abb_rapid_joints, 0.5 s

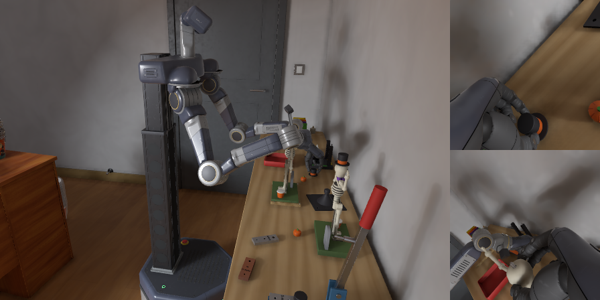R joints 38 40 -31 84 90 -89 14, 496 -113 264, -39 83 -41, 91 42 0, 30, tips 15 24 124, 24 69 125, 5 67 125, -9 41 58, -21 40 52. L joints 7 35 -20 68 12 -63 -1, 626 128 27, 0 0 -100, -97 23 0, 14, tips 15 -26 125, 15 -67 126, 6 -43 74, -10 -40 66, -21 -39 60. Torso joints 600. Base. Camera 434 -1328 648, -16 92 -35, 98 18 1
T_ROB_R: MoveAbsJ [38.5,40.3,-31.2,83.6,90.1,-89.0,14.3], vmax, fine, tool0;
T_ROB_R: g_MoveTo 29.6;
T_ROB_R: Set_thumb [14.8,23.6,124.1];
T_ROB_R: Set_index [23.6,69.2,125.4];
T_ROB_R: Set_middle [5.4,67.1,124.8];
T_ROB_R: Set_ring [-9.4,40.8,57.7];
T_ROB_R: Set_little [-21.3,40.4,52.5];
T_ROB_L: MoveAbsJ [6.7,34.7,-20.5,67.6,11.9,-63.4,-0.6], vmax, fine, tool0;
T_ROB_L: g_MoveTo 14.3;
T_ROB_L: Set_thumb [15.3,-26.1,124.7];
T_ROB_L: Set_index [15.4,-67.4,125.9];
T_ROB_L: Set_middle [6.2,-43.4,74.1];
T_ROB_L: Set_ring [-9.6,-40.0,66.1];
T_ROB_L: Set_little [-21.2,-39.3,59.8];
Set_torso [600.2];
Set_base [0.0,0.0,0.0];

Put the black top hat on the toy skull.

T_ROB_R: MoveAbsJ [38.5,40.3,-31.2,83.5,90.1,-89.0,14.3], vmax, fine, tool0;
T_ROB_R: g_MoveTo 14.9;
T_ROB_R: Set_thumb [19.1,58.3,111.2];
T_ROB_R: Set_index [21.9,50.3,119.5];
T_ROB_R: Set_middle [5.2,51.6,118.1];
T_ROB_R: Set_ring [-10.4,41.8,56.7];
T_ROB_R: Set_little [-21.6,42.2,50.7];
T_ROB_L: MoveAbsJ [6.7,35.7,-20.2,69.8,12.0,-66.5,-0.2], vmax, fine, tool0;
T_ROB_L: g_MoveTo 0.0;
T_ROB_L: Set_thumb [16.2,-38.4,120.9];
T_ROB_L: Set_index [17.2,-54.6,122.2];
T_ROB_L: Set_middle [6.2,-43.4,71.1];
T_ROB_L: Set_ring [-9.6,-40.0,63.1];
T_ROB_L: Set_little [-20.2,-39.3,56.3];
